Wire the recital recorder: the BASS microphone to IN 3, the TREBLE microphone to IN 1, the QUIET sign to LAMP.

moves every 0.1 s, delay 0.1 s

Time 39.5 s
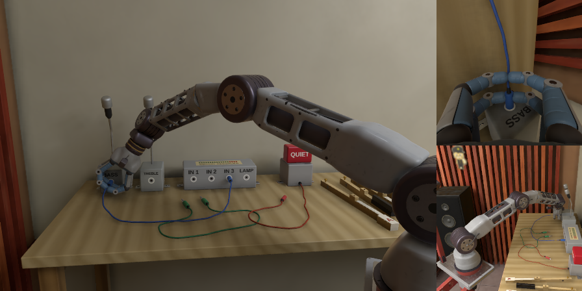C512 R412592502441581492420441494000t519492630i518505630m482511629r482488629e516515446

R500499499t499518486
R500499498
hold
R500500498
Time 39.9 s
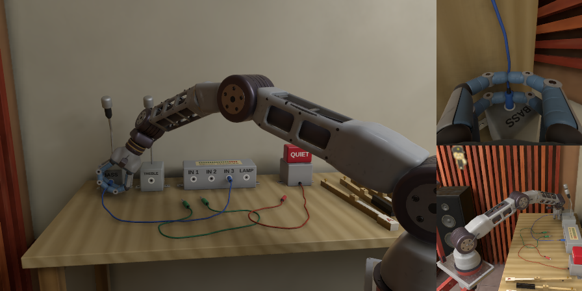C512 R412591502441581492420441494000t519492630i518505630m482511629r482488629e516515445

Ri500473477
hold
Rt500517487i500474479m500476484r500525483
Rt500509492i500485488m500485491r500517490
R500500497t500496498i500503497m500500499r500502498
Rt499488500i500514500m500508502r500493501
Rt499487502i500517501m500509502r500492501
Rt500491501m500509501r500492501
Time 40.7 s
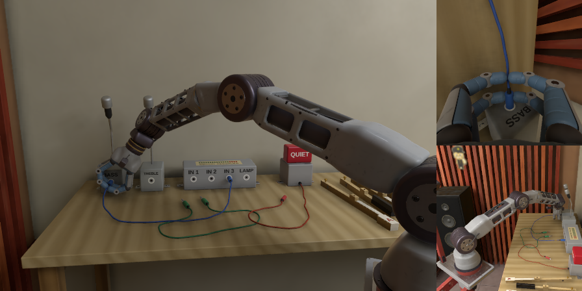C512 R412591502441581492420441494005t519487629i518509629m482514629r482486630e516515445

Rt500497500i500505500m500504500r500496500
Ri500501500m500501500r500499500
Rt500501500m500499500
R501500501
hold
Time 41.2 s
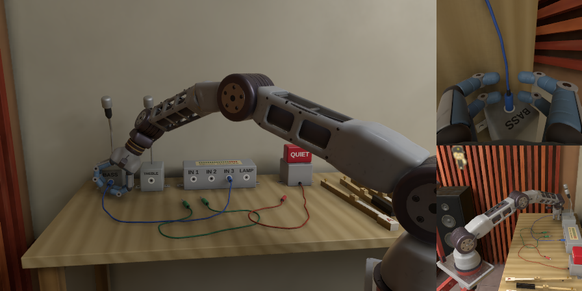C512 R412591501441581492420441494026t518479630i518521630m482521631r482479630e516514445

R501500501
hold
hold
hold
R503496497
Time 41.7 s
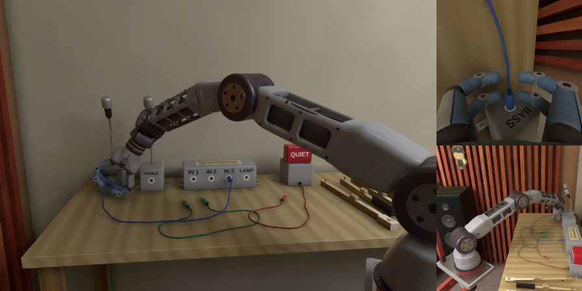C512 R412591501441581492420441494025t518480630i518521630m482521630r482479630e517514445

R507492493
R514487487500500499500
R522486484501499496500
R533486482502497492500
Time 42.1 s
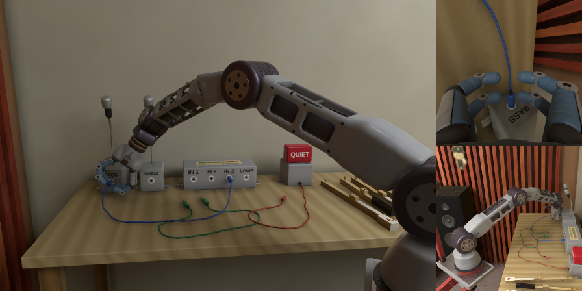C512 R416588498442581492419442494025t518480630i518521630m482521630r482479630e518507443

R541491482503495488500
R545496484504493486500
R546499486505493484500
R546501487505493483500
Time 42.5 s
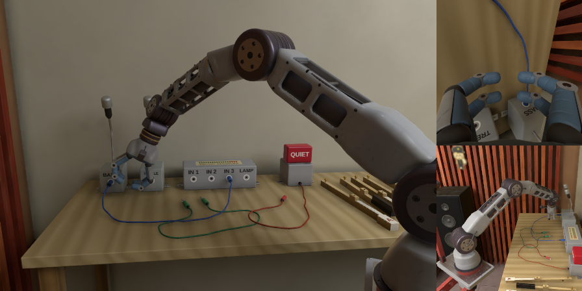C512 R433585491457590493412456485025t518480630i518521630m482521630r482479630e525492438

R546500487505493483500
R546500487504493483500
R546500487504493484500
R547503487504493484500
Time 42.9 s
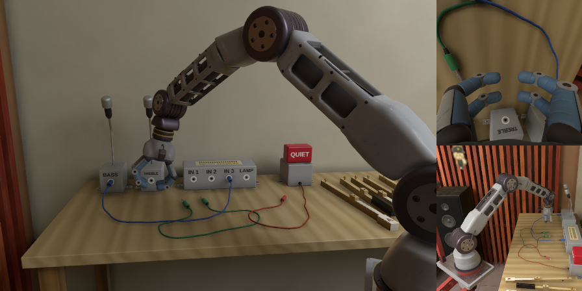C512 R453585485479598495406478474025t518480630i518521630m482521630r482479630e529482432

R547504487505493484500
R542507487504494486500
R536509488503496489500
R528510491502497492500
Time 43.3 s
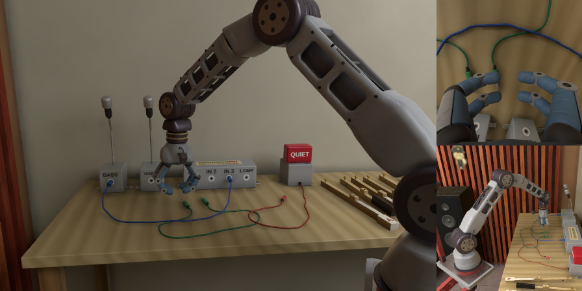C512 R470586480496600500406497465025t518480630i518521630m482521630r482479630e534475427

R519508493501498494500
R510505496
hold
hold
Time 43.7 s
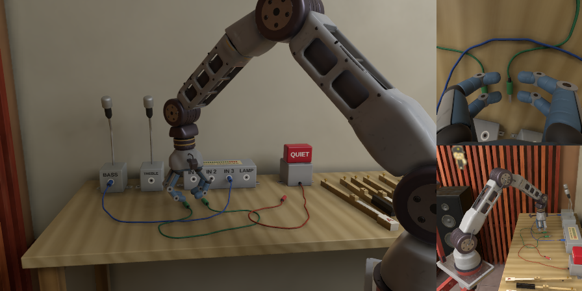C512 R478590477505600502408505462025t518480630i518521630m482521630r482479630e535473425

hold
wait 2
R499500500
hold
hold
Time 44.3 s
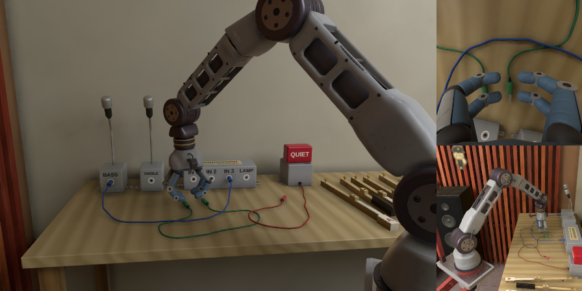C512 R478590477505600501408505462025t518480630i518521630m482521630r482479630e535473425

hold
R500505500500500502500
R500509500499500503500
R501515501499500503500
R500518501499500503500
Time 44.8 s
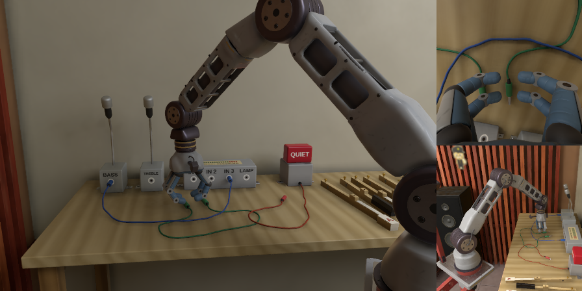C512 R478592477502600501407502462025t518480630i518521630m482521630r482479630e535473426

R500519500
R500516500
R500511500
R500506500
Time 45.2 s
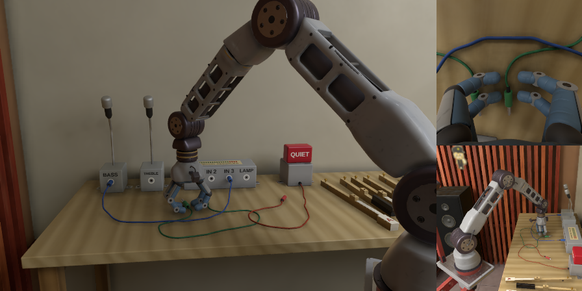C512 R478599477500600500407500462025t518480630i518521630m482521630r482479630e533476428

R500502500
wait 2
Rt500503500i500497500m500497500r500503500
Rt500504500i500495500m500495500r500505500
Rt500504500
Rt500503500i500496500m500496500r500505500
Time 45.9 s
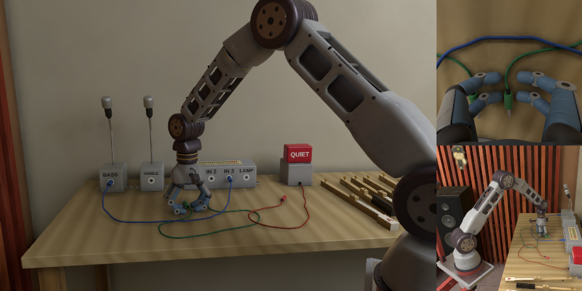C512 R478600477500600500407500462020t518482630i518519630m482518630r482481630e533476429

Rt500502500i500496500m500496500r500504500
Rt500502500i500496500m500496500r500504500
Rt500503501i500496501m500499501r500502501
Rt500503500i500496500m500501500r500499500
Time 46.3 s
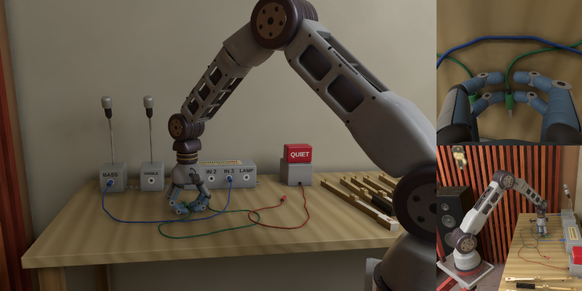C512 R478600477500600500407500462012t518485630i518514630m482514630r482486630e533476429

Rt500504500i500495500m500501500
Rt500504500i500495500
Rt500504500i500495500
Rt500504500i500495500
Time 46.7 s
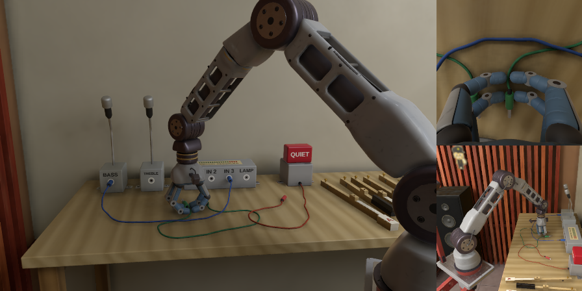C512 R478600477500600500407500462003t518490630i518508630m482515630r482485630e533476429

Ri500495500
Rt500504500i500495500
Rt500502498i500495497m500495498r500504498
Rt500510493i500484489m500484492r500515492
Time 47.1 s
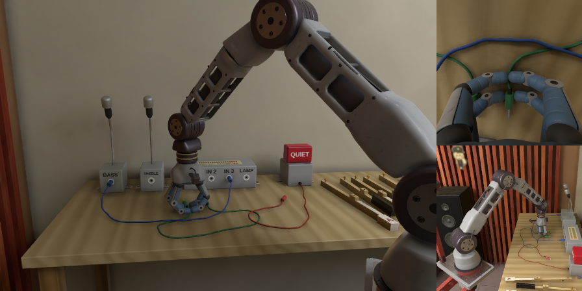C512 R478600477500600500407500462000t518491631i518507631m482515630r482485630e533476429

Rt500516487i500476480m500476484r500524484
Rt500518486i500473478m500475482r500526482
hold
hold
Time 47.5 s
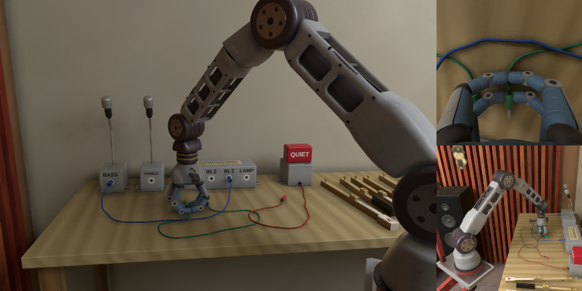C512 R478600477500600500407500462000t518493630i518505630m482512629r482488629e533476429

R499497501500501500500
R497493502500501501500
R492487504500502502500
R487484506499503503500
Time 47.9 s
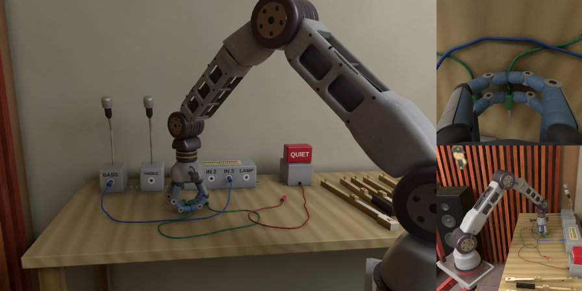C512 R477598478499600500407499463000t518493630i518505630m482512629r482488628e533476429

R478485509499505504500
R470488512499507505500
R463492513498509506500
R462494515498509506500
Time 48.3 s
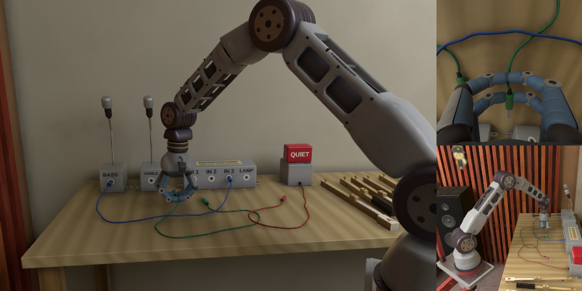C512 R467592482493600499404493471000t518493630i518505630m482512629r482488628e532477429

R462497517498508506500
R464498519499507506500
R472500520499506505500
R480502519500504503500
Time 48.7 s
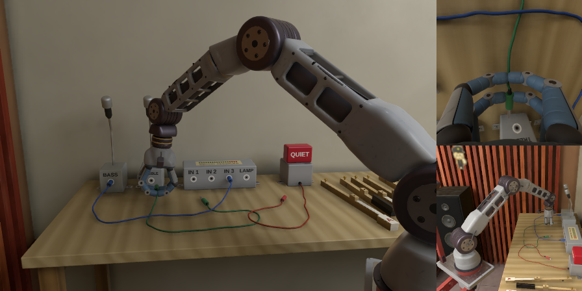C512 R452591489485599498403485482000t518493630i518505630m482512629r482488628e526486434

R488502516500503502500
R492502511
R497501506
R498501502
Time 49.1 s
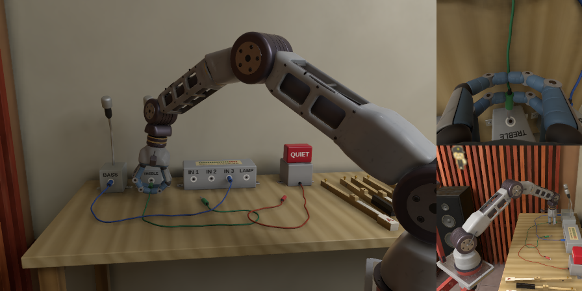C512 R447592495483599498402483486000t518493630i518505630m482512629r482488628e523493438

hold
R500500500
hold
hold
R500500501
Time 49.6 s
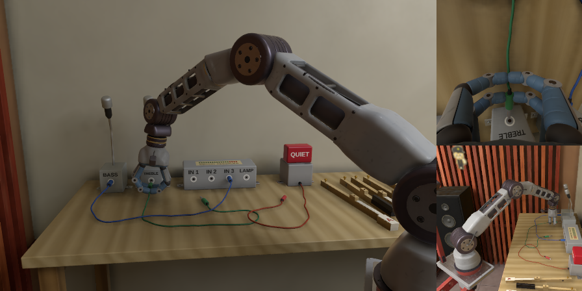C512 R447592495483599498402483486000t518493630i518505630m482512629r482488628e523494438

R499500503
R499500504
R499500504501499500500
R499500505
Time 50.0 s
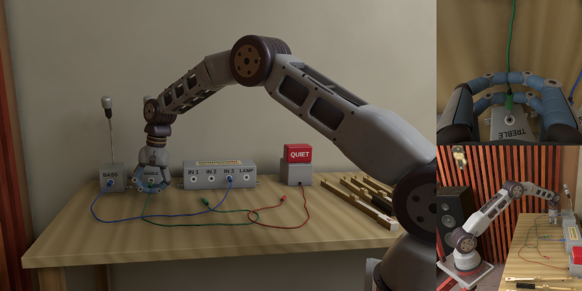C512 R447592496483599498402483486000t518493630i518505630m482512629r482488628e523495439

R499500506
R499500506
R499499506
R499500506
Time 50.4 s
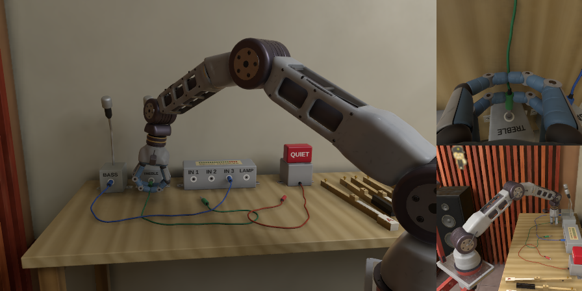C512 R446592498483599499403483485000t518493630i518505630m482512629r482488628e523496440

R499500506
R499500506
R499500507
R500500508m500475482
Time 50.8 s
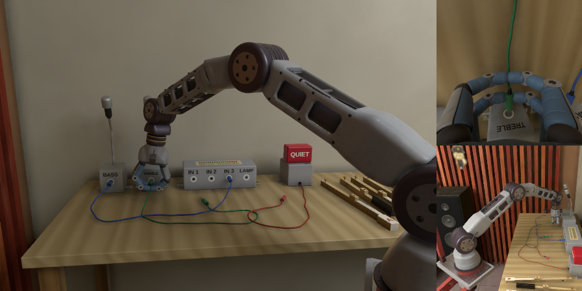C512 R446592501483599499403483485000t518493630i518505630m482512629r482488628e522498441

R500499508
R499499507
R499500508
R499500509
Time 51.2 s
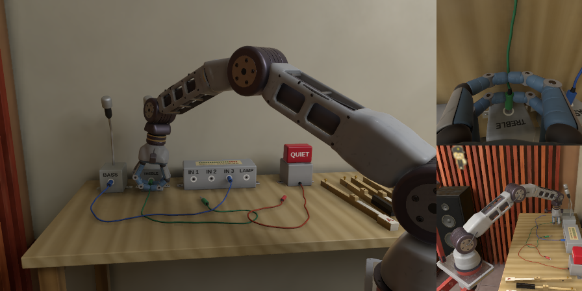C512 R446592503483599499403483485000t518493630i518505630m482512629r482488628e522500442

R499499511
R499499510
R499499509
R499499509
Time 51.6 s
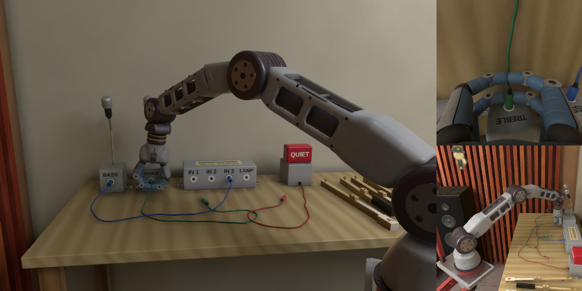C512 R445592505483599499403483485000t518493630i518505630m482512629r482488628e522502443

R499499511
R498499512
R500501501500500500500
R500500500m500476483
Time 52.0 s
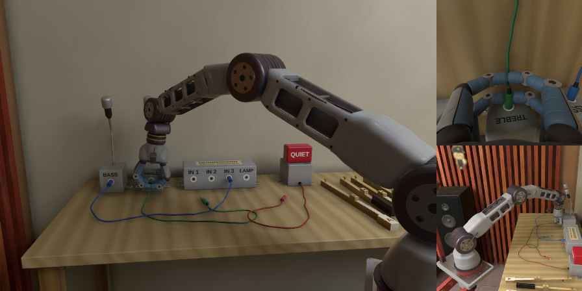C512 R445592506483599499403483485000t518493630i518504630m482511628r482488628e521503444

hold
hold
hold
hold
R501499503500500501500
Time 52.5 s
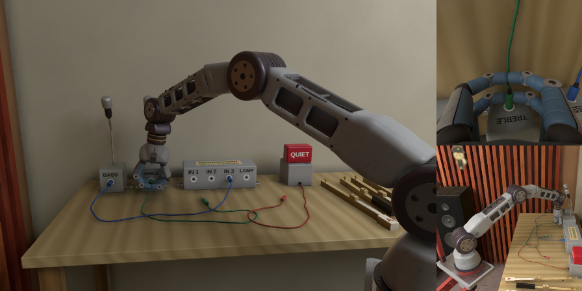C512 R446592505483599499403483485000t518493630i518505630m482512629r482488628e522503444

R501499501
R501499500
hold
hold
R501499500r500524483
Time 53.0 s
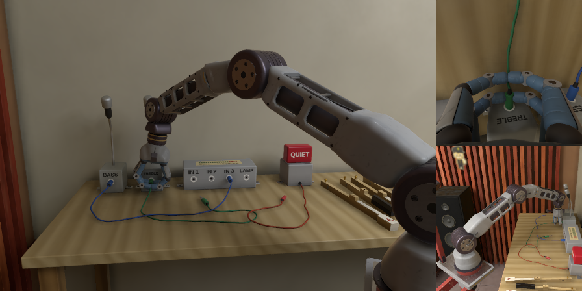C512 R446592505483598499403483485000t518493630i518505630m482512629r482488628e522502443

R501499499t500511492i500483486m500482489r500518489
Rt500497498i500501496m500496497r500504498
Rt500488501i500514500m500507501r500493501
Rt500486502i500517501m500508501r500491502
Rt500488502i500515503m500508502r500491502
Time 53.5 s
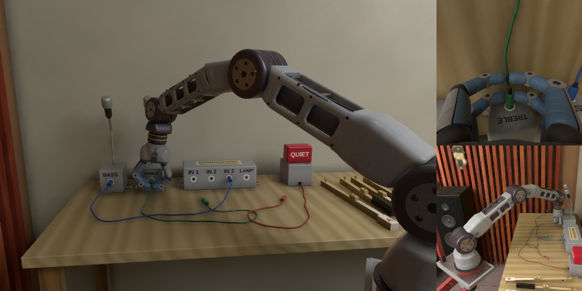C512 R446592505483598499403483485010t518485630i518511629m482516629r482485629e522501443

Rt500496500i500507501m500504501r500495501
Ri500501500r500499500
R499500499t500502500
R499500498i500499500
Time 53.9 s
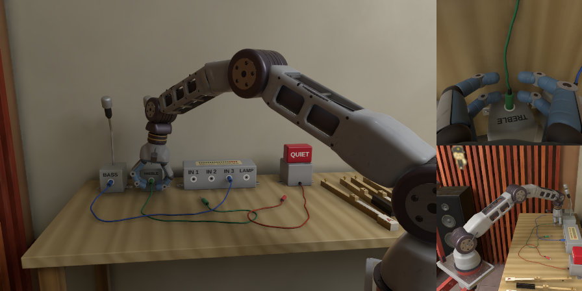C512 R446592505483598499403483485027t518478630i518521630m482521631r482479631e522501443

hold
hold
hold
R501496496
R504490492
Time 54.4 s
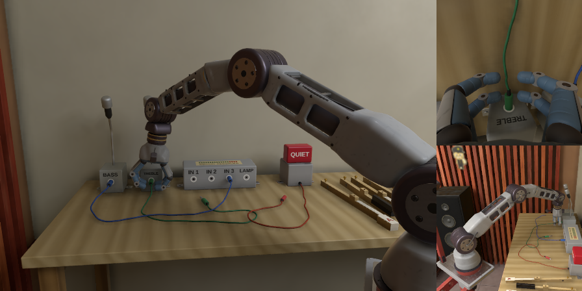C512 R446592504483598499403483485025t518480631i518520630m482521631r482479631e522501443

R510484486500499499500
R517482482500498498500
R530485479501496497500
R543492480501494495500
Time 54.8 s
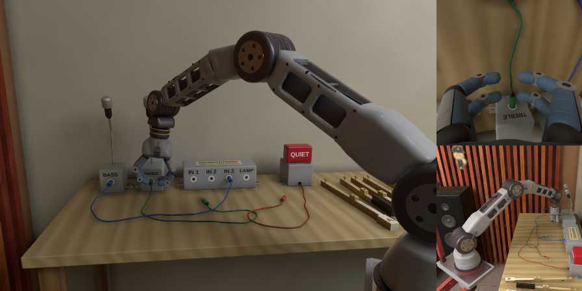C512 R449586499484599499403484484025t518480631i518520630m482521631r482479631e525493439

R550498482501492494500
R551501484501491494500
R551503485501492494500
R549505485501492493500
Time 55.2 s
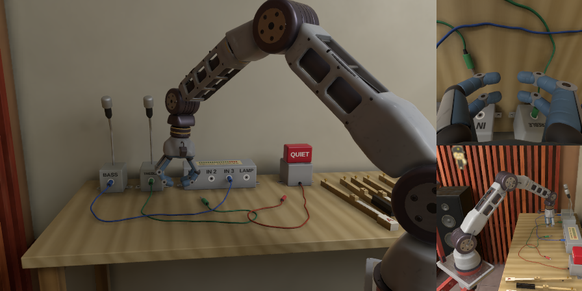C512 R471585490492600499404492472025t518480631i518520630m482521631r482479631e535478433

R544508485500493494500
R537509485500495496500
R529510488500497497500
R520508492501498498500
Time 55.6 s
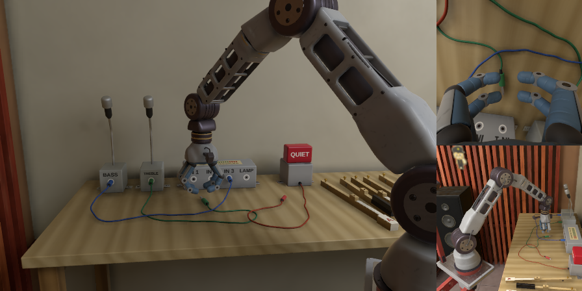C512 R487587485498600499407498464025t518480631i518520630m482521631r482479631e542470429

R510505496500499498500
R503501498500499499500
R500501500
hold
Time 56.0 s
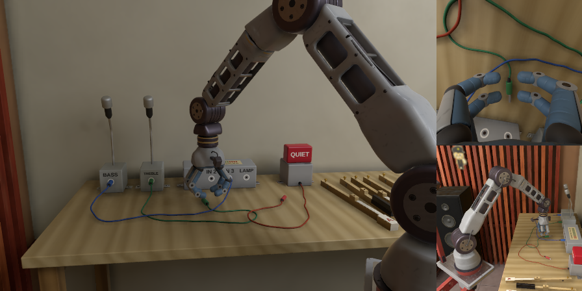C512 R492590482500600500408500462025t518480631i518520630m482521631r482479630e544468428

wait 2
R499504500
R499509500500501500500
R499515500
R500518501
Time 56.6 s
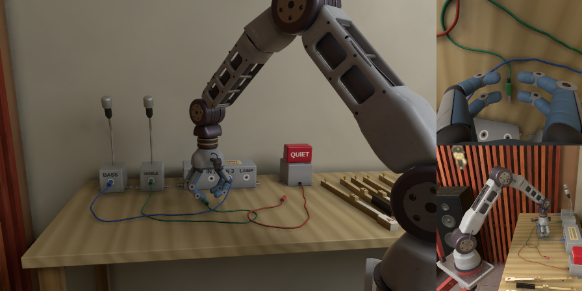C512 R492591483500600500407500462025t518480631i518520630m482521631r482479631e543469428

R500518501
R500515500
R500511500
R500506500
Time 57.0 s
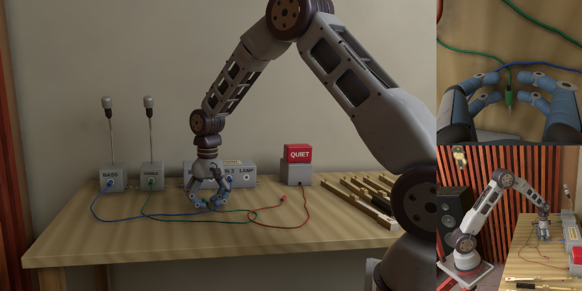C512 R492598483500600500407500463025t518480631i518520630m482521631r482479631e541472431

R500503500
hold
Rt501499500
hold
Rt500501501i500498500m500498500r500502500
Rt500504501i500495500m500495500r500505500
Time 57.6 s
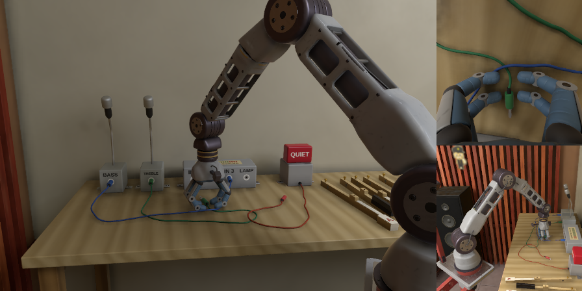C512 R492600483500600500407500462025t519479630i518520630m482521630r482479630e540473432

Rt500505500
Ri500495500m500495500r500505500
Rt500504500i500495500m500495500r500505500
Ri500495500m500495500r500505500
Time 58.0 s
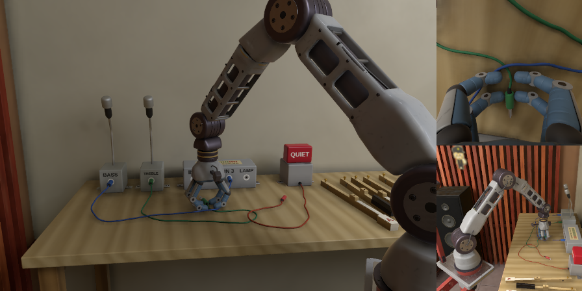C512 R492600483500600500407500462017t519482631i518516630m482516630r482484630e540473432

Rt500504500i500495500m500500501r500502500
Rt500504500i500495500m500501500r500499500
Rt500505500i500495500
Rt500504500i500495500
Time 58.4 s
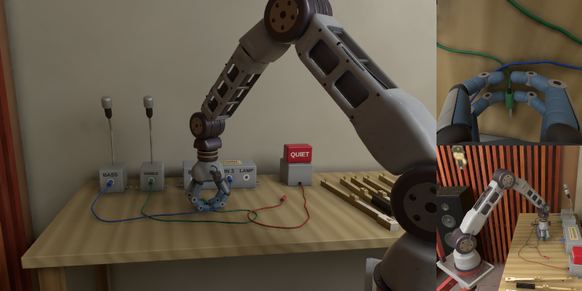C512 R492600483500600500407500462007t519487631i518509631m482515631r482486631e540473431

Rt500504500i500495500
Rt500504500i500495500
Rt500504500i500495500
Rt500504500i500494500
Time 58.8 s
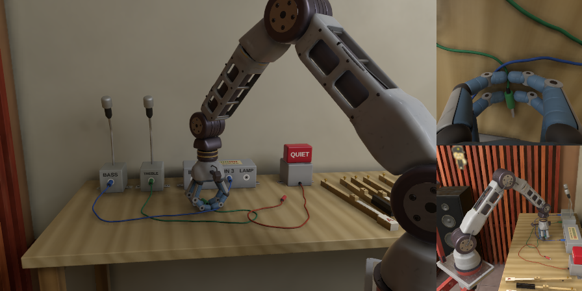C512 R492600483500600500407500462000t519490631i518506631m482515631r482485631e540473431

Rt500503497i500493496m500494497r500506497
Rt500511491i500483487m500483490r500517490
Rt500517486i500474478m500475483r500525483
Rt500519485i500473476m500474481r500527481
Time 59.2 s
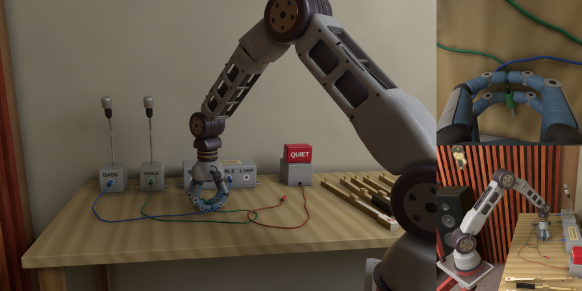C512 R492600483500600500407500462000t519491631i518505631m482512629r482487629e540473431

Rr500526482
Rm500475483
hold
hold
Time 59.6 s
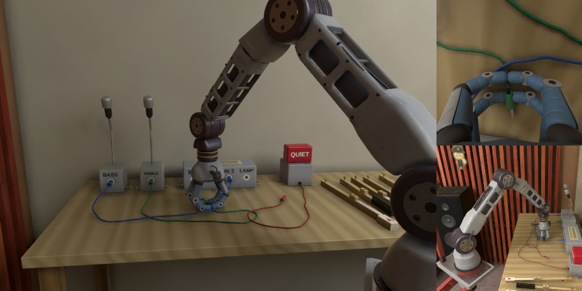C512 R492600483500600500407500462000t519491630i518505631m482512629r482488629e540473432

Ri500473477m500475482
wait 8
R499497501500501500500
R498492503500502500500
R495487506500505500500
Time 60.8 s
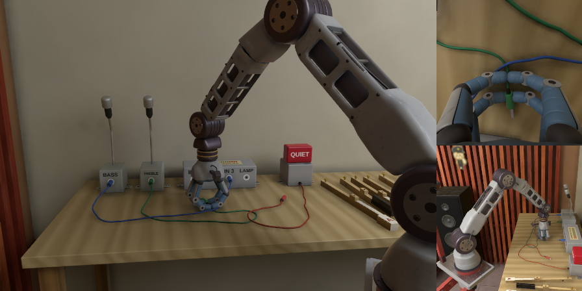C512 R492600483500600500407500463000t519491630i518505630m482512629r482488629e540473431

R493485509500508500500
R489486512500512500500
R487489514500514500500
R485493516499515500500
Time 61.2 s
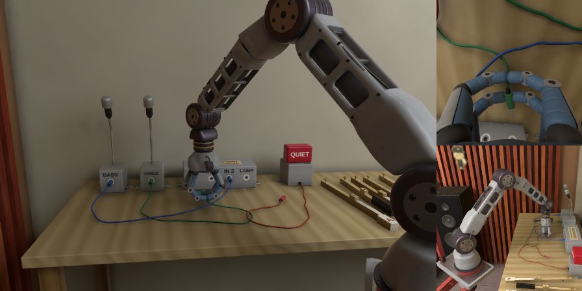C512 R489593487500600500403500476000t519491630i518505630m482512629r482488629e541473432

R486495518499516500500
R487497519500514500500
R489498519500511500500
R492500517500507500500
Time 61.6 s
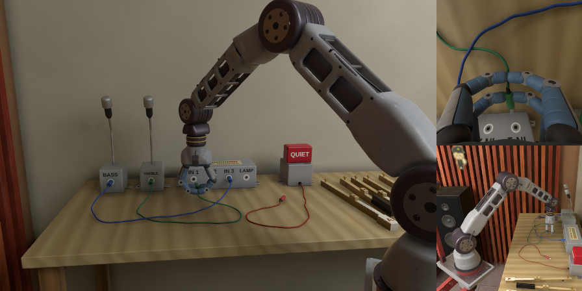C512 R483592494500600499400500496000t519491630i518505630m482512629r482488629e538478435

R495501513
R498501507500501500500
hold
hold
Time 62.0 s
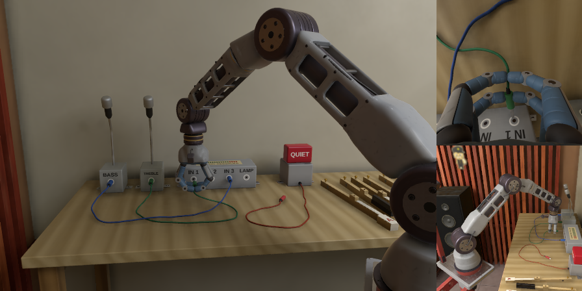C512 R481592499500600498400500501000t519491630i518505630m482512629r482488629e536481439

R500500500
hold
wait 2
R499500502
R499500504
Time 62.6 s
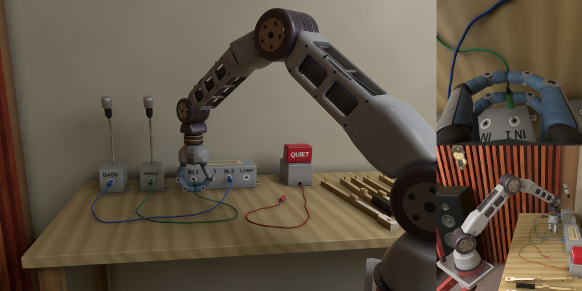C512 R481592499500600499400500501000t519491631i518505631m482512629r482488629e536482439

R499500504
R499499504501500500500
R499500505
R499500506
